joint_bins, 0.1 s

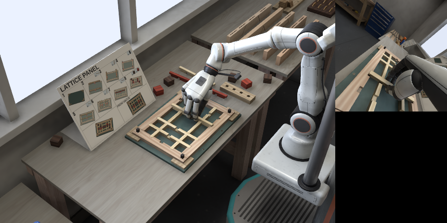R joints -4 3 122 34 71 -134, 474 198 34, 5 14 -99, 4 99 14, 9, tips 21 51 177, 34 81 178, 9 82 177, -14 61 80, -31 59 72. Torso joints 324. Base. Camera -312 1368 1318, 47 -58 -67, -78 -63 0

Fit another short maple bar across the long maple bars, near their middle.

127 127 128 126 127 130 0 128 128 128 128 128 128 128 128 128 128 128 128 128 128 128 128 128 128 128
